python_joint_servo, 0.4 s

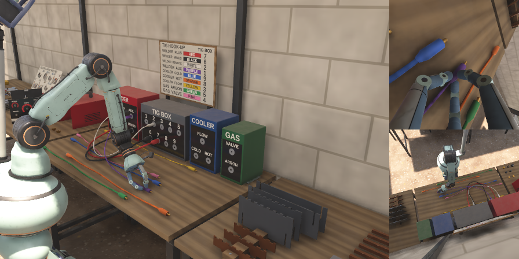R joints 10 37 127 92 -41 48, 336 -236 17, -4 -68 -73, -88 -33 34, 12, tips 0 -12 146, 13 8 148, -12 9 147. Torso joints 276. Base. Camera -529 -1393 782, 68 66 -33, 70 -71 1
arm.servo_j([0.174, 0.651, 2.217, 1.609, -0.716, 0.832])
arm.gripper.move(0.012)
arm.move_thumb(0.000, -0.012, 0.146)
arm.move_index(0.013, 0.008, 0.148)
arm.move_middle(-0.012, 0.009, 0.147)
torso.move(0.276)
base.move(0.000, 0.000, 0.000)

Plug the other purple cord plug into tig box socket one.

arm.servo_j([0.181, 0.666, 2.212, 1.604, -0.713, 0.832])
arm.gripper.move(0.000)
arm.move_thumb(0.000, -0.010, 0.144)
arm.move_index(0.007, 0.004, 0.144)
arm.move_middle(-0.007, 0.004, 0.143)
